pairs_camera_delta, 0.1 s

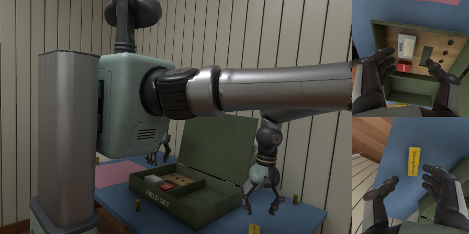R 271 292 724, -7 99 12, -98 -9 20, 52, tips 0 -35 145, 23 34 147, 0 34 147, -23 34 147. L -82 208 1082, -12 99 5, 67 5 74, 67, tips 0 43 145, 23 -41 147, 0 -41 147, -23 -41 146. Base. Camera 1266, 7 -99 -11

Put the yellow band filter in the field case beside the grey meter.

R: position x=-9 y=+23 z=+1 rotation rx=-0.6 ry=+7.9 rz=+0.9 grip=+1 thumb thumb_x=+0 thumb_y=-1 thumb_z=+0 index index_x=+0 index_y=+0 index_z=+0 middle middle_x=+0 middle_y=+0 middle_z=+0 ring ring_x=+0 ring_y=+0 ring_z=+0 | L: position x=-31 y=-16 z=+49 rotation rx=+1.2 ry=+0.7 rz=-0.8 grip=-1 thumb thumb_x=+0 thumb_y=+0 thumb_z=+0 index index_x=+0 index_y=-1 index_z=+0 middle middle_x=+0 middle_y=+0 middle_z=+0 ring ring_x=+0 ring_y=-1 ring_z=+0 | base forward=+0 left=+0 turn_left=+0.0
